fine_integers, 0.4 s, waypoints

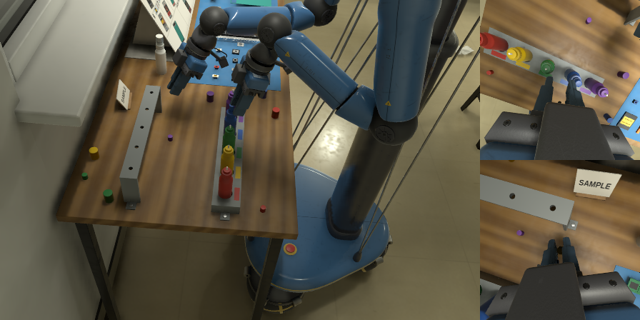R 498 -20 91, 46 21 -87, 45 -89 2, 13. L 316 118 164, 28 5 -96, 24 -97 1, 26. Base. Camera 336 959 891, -3 -67 -74, -100 -4 8
49791,-1969,9135,-28581,-6946,-7764,1274,31636,11773,16407,-30671,-3698,-4466,2562,0,0,0

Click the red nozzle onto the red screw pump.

43956,6611,12142,-24387,-13995,-6638,6,28360,18568,13802,-29161,-7753,-5481,2562,-13,2,0
